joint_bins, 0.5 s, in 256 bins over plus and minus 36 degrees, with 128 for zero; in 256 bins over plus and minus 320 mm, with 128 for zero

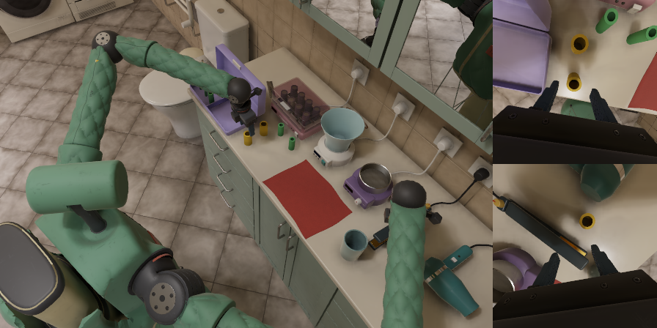R joints 119 80 -106 108 -90 99 -95, 663 -604 934, 8 -12 -99, -85 -52 0, 60. L joints 115 35 -105 113 102 -78 58, 703 43 918, 13 -4 -99, -30 -96 0, 60. Torso joints 448. Base. Camera 13 -596 1990, 42 40 -81, 65 -76 -3

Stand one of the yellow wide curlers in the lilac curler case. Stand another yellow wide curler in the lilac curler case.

121 137 131 117 121 127 119 140 128 128 128 128 128 128 128 138 128 128 128 128
